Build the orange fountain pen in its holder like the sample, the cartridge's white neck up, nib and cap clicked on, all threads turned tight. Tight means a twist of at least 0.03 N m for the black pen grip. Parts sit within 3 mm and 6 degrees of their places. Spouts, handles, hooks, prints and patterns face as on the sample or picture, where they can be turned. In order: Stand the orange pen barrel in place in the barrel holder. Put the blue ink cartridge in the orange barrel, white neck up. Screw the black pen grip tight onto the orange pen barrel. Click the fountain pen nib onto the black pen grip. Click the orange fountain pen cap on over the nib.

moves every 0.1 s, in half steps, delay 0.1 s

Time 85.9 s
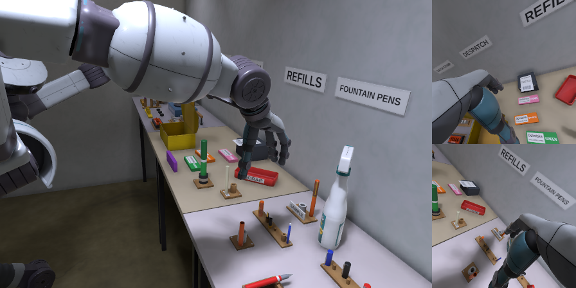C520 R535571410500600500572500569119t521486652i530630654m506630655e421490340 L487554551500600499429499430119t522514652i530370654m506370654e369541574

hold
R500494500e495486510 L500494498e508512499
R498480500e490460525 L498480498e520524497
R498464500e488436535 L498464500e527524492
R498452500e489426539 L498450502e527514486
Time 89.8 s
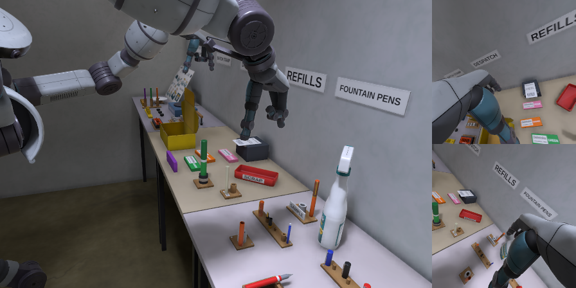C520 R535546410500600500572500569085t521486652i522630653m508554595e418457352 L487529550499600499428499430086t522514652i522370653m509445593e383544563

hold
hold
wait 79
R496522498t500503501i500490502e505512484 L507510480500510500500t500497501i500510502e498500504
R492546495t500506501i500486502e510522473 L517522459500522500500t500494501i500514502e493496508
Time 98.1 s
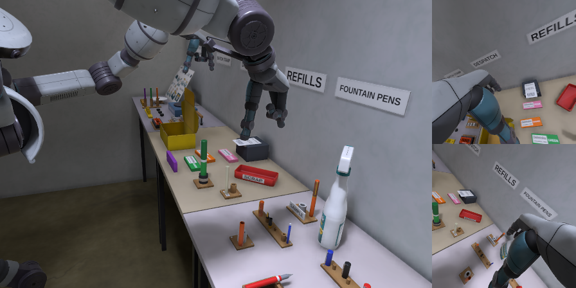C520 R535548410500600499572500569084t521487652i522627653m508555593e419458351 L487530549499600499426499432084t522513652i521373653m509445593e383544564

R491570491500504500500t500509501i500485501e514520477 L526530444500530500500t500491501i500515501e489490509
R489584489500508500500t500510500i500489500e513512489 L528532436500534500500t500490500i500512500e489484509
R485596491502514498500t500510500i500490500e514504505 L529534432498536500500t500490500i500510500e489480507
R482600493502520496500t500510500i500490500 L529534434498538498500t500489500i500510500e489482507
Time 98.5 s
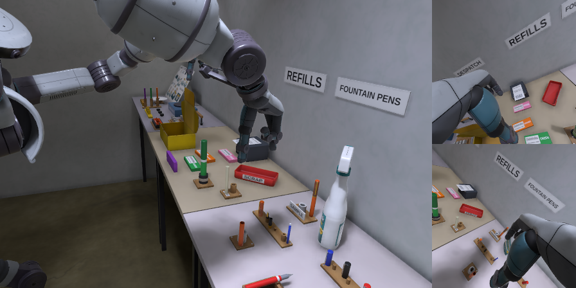C520 R532566408500600500576500565062t522499653i522609654m508555593e422461349 L493537536499600500412499452063t522501653i522391654m509445593e381541565

R483600491502524496500t500511500i500489500 L528534436498538498500t500489500i500510500e502498498
R485602491502526496500t500511500i500489500 L527534434498536500500t500489500i500511500
R487602491502526496500t500511500i500489500 L529536432498536500500t499489500i500511500
R487604491502524496500t500511500i501489500 L531538432498538500500t500489500i501511500
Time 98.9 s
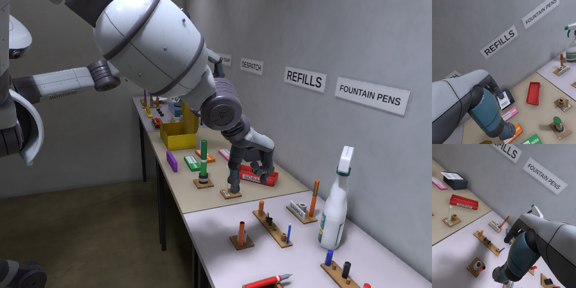C520 R529587407503600502587496550042t522512653i522595654m508555593e427460356 L499544521499600500403499478043t522488653i522405654m509445593e384543563

R488594493502522496500t500511500i501489500 L530542436498538500500t500489500i501511500
R490580493500518498500t500510500i501489500e545520517 L528542438498536498500t500490500i501510500
R490562495500514498500t500510500i500496500 L524544439498536498500t500490500i500504500
R492544495500512498500t500510500i500496500 L524548441500536500500t500490500i500503500e517530479
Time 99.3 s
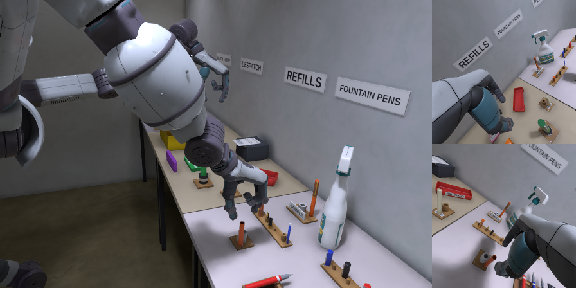C520 R527605405505600502593494537023t521525653i523583655m508555593e437465359 L505553508500600500400500506024t521475653i523416655m509445593e389550557

R496524498t500510500i500497500 L524554443500536500500t500501500i500501500e513512485
Rt500502499i500496499 L522554447498536500500t501494498i502511498m500500498e507494492
Rt501513497i503483496m500500497 L519556449498536500500t500499500i500501500m500501500e504484494
Rt500501500i500500501m500499500 L519560453498536498500t500496500m500500501e507486492
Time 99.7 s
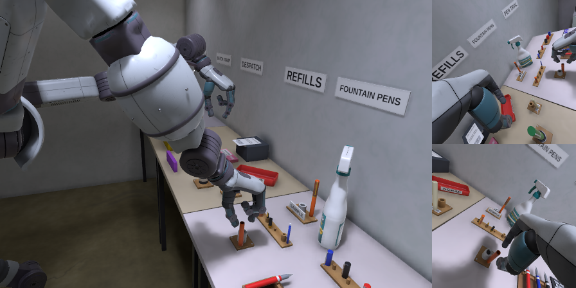C520 R526608405506600502594494534011t522534652i524577653m508555592e439466360 L509565496499600500405499532015t522469652i524423654m509446592e391550554

Rt499501501m500500501 L519564457498536498500m500500501e505492492
Rt500503500i500499500m500500501 L519566461498536500500t500496499i500503499e509494487
R500502500t500500501i500503500 L517568463500536500500t501484496i502517495m500500496e517496479
L517568463500534500500t500499501i500499501m499500500e516500477
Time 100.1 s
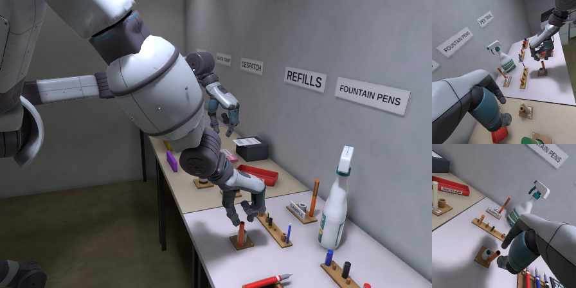C520 R526608405506600502594494534006t522538653i524575654m508554593e439466360 L513579486500600500418500557008t522463652i524425653m509446592e394548551

Ri499505501 L515568463498524500500t500495500i500503500m500500499e515496479
L514564467498514500500t499507502i498490502m500500502e513488481
L512552473i499494501e509486485
L509536481e511498487
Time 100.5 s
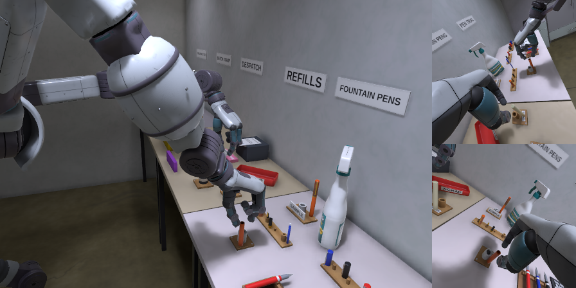C520 R526608405506600502594494534011t521536654i523580655m508554593e439466360 L516593479500600500426500567011t521464653i523420654m508446593e397546546

L505520488e507504492
L500510496
hold
hold
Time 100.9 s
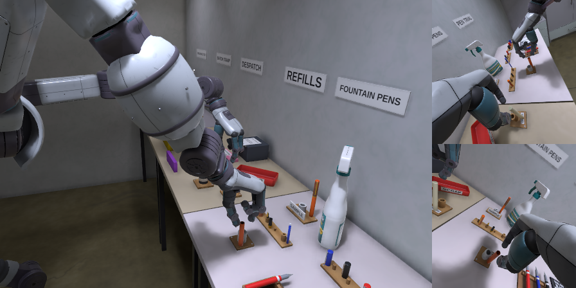C520 R526608405506600502594494534011t521536654i523580655m508554593e439466360 L517595478500600500425500567014t521466653i523418655m508446593e398547545

hold
R498506504
R495514508
R495522508
R498524506
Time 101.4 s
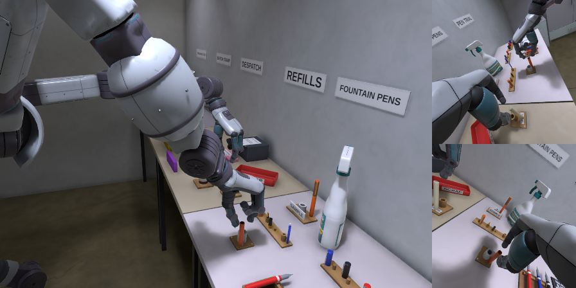C520 R526610406506600502594494534011t521536654i523580655m508554593e441467360 L517595478500600500425500567014t521466653i523418655m508446593e398547546

R500520502
R500514500
hold
hold
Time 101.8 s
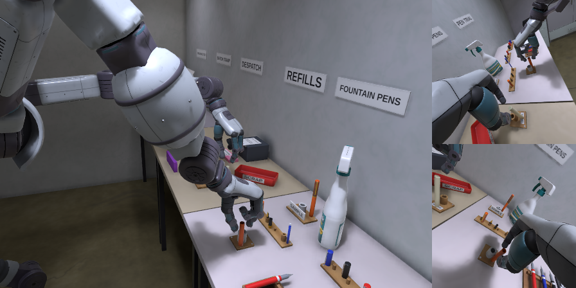C520 R526614406506600502594494534011t521536654i523580655m508554593e443469359 L517595478500600500425500567014t521466653i523418655m508446593e398547546

L500500500
hold
Rt500504500i500498500
Rt500507500i501495500
Ri501495500
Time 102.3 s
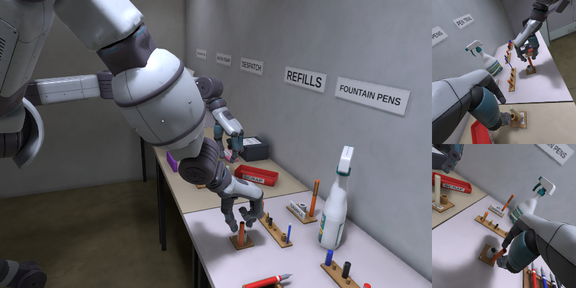C520 R526614406506600502594494534009t522538654i523579655m508554592e443469359 L517595478500600500425500567014t521466653i523418655m508446593e398547546

Rt500506500i501494500
Rt500506500i500495500
Rt500503500i500497500
Rt500504498i500496498
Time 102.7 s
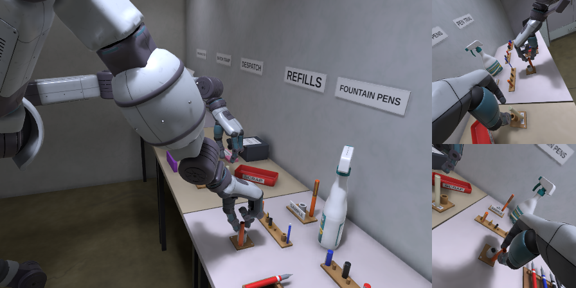C520 R526614406506600502594494534000t521544654i524574656m508554592e443469359 L517595478500600500425500567014t521466653i523418655m508446593e398547545

Rt501508497i502491497m500500496
Rt501512496i502488496
Rm500500496
Rm500500496
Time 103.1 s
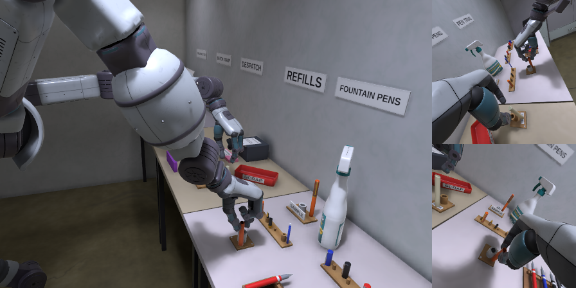C520 R526614406506600502594494534000t521544653i524573655m509554589e443469359 L517595478500600500425500567014t521466653i523418655m508446593e398547545

Rt502512496m500500496
Rm500500496
R500498500
R500484500m500500496
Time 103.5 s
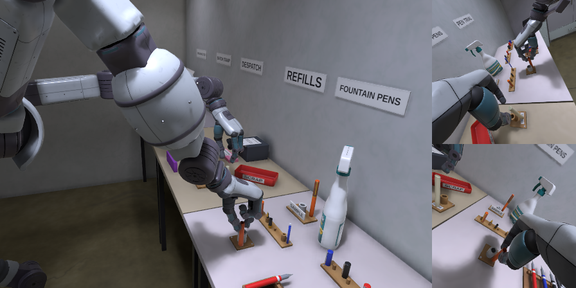C520 R526614406506600502594494534000t521545653i524573655m509555584e443469359 L517595478500600500425500567014t521466653i523418655m508446593e398547545

R500466500
R500448504m500500496
R499444508500502502500
R505466520t503511497m500501498
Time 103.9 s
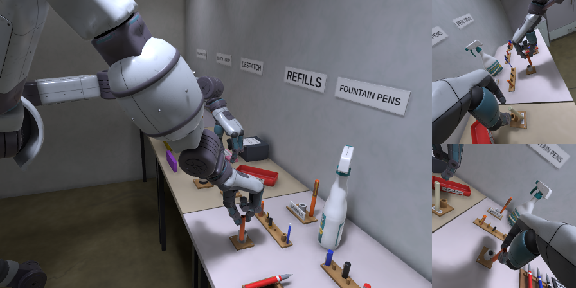C520 R526606407506600502594494534000t521545653i524573655m509555580e437463362 L517595478500600500425500567014t521466653i523418655m508446593e398547545

R508494531500500502500
R508508523
hold
hold
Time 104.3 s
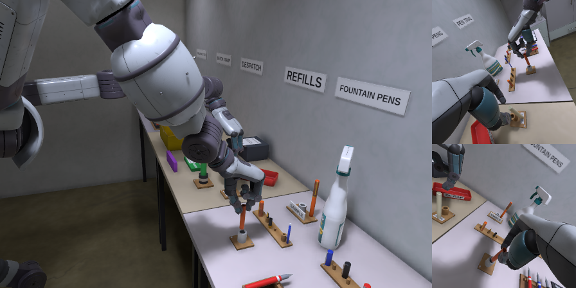C520 R527604412505600502594495534000t521545653i524573655m509556579e438462367 L517596478500600500425500567014t521466653i523418655m508446593e398547546

hold
hold
hold
hold
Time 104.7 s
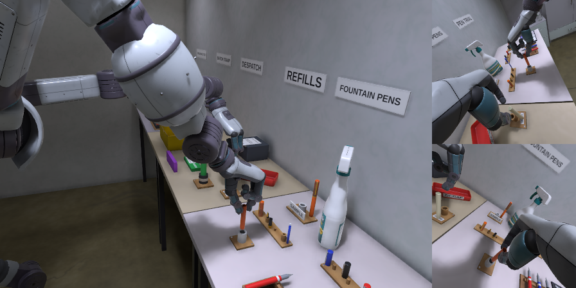C520 R527603411505600502594495534000t521545653i524573655m509556579e438462367 L517595478500600500425500567014t521466653i523418655m508446593e398547545

hold
R500500500
R500504500
R500508502
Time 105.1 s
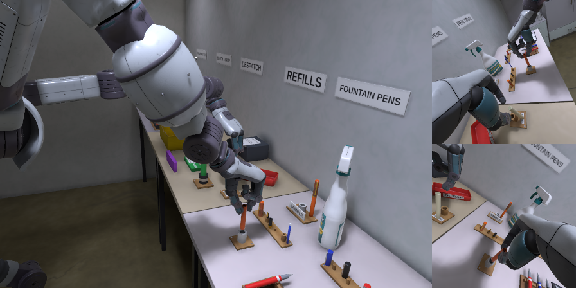C520 R527604411505600502594495534000t521545653i524573655m509556579e438462367 L517595478500600500425500567014t521466653i523418655m508446593e398547545

R500510502
R500510502
R500510500
R500510500
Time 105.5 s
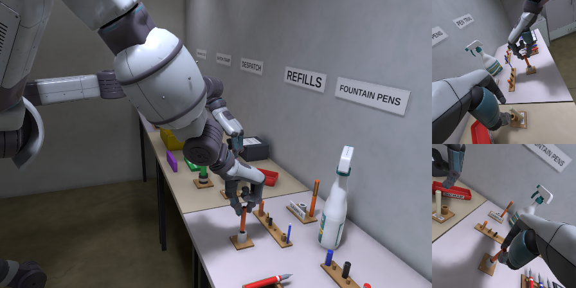C520 R527606412505600502594495534000t521545653i524573655m509556579e440463366 L517595478500600500425500567014t521466653i523418655m508446593e398547545

R500510500
R500510500
R500510500
R500510500
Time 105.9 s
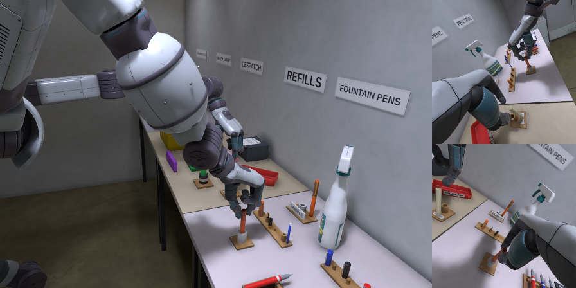C520 R527608412505600502594495534000t521545653i524573655m509556579e441465366 L517595478500600500425500567014t521466653i523418655m508446593e398547545

R500510500
R500512500
R500512500
R500512500
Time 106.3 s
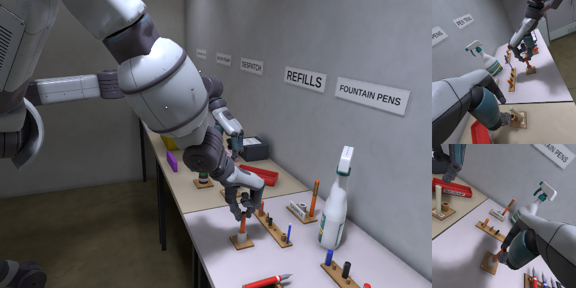C520 R527610412505600502594495534000t521545653i524573655m509556579e443466365 L517595478500600500425500567014t521466653i523418655m508446593e398547545

R500510500
R500510500
R500510500
R500510500
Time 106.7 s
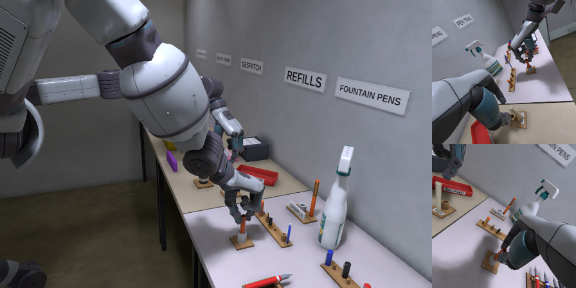C520 R527613412505600502594495534000t521545653i524573655m509556579e444468364 L517595478500600500425500567014t521466653i523418655m508446593e398547545

R500510500
R500508500
R500506500
hold
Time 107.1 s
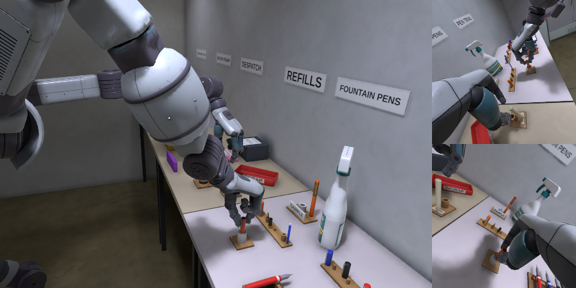C520 R527614412505600502594495534000t521545653i524573655m509556579e445469364 L517595478500600500425500567014t521466653i523418655m508446593e398547545

R500500500
hold
hold
hold
hold
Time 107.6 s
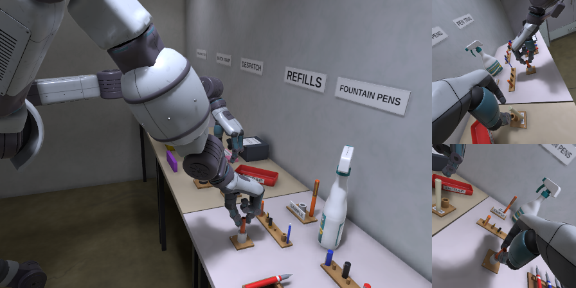C520 R527614412505600502594495534000t521545653i524573655m509556579e445469364 L517595478500600500425500567014t521466653i523418655m508446593e398547545

hold
Rt502509497i501491497
Rt501504499i501497499
Rt500499500i500501500
hold
Rt500499500
Rt500499500i500501500
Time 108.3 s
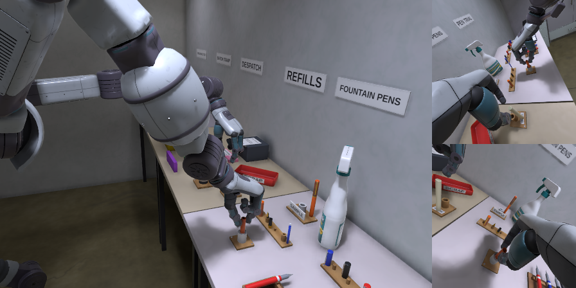C520 R527614412505600502594495534002t521543653i524574655m509556579e445469364 L517595478500600500425500567014t521466653i523418655m508446593e398547545

Rt500497500i499503500
Rt500495500i499505500
Ri499503500m500500502
hold
Rm500499508
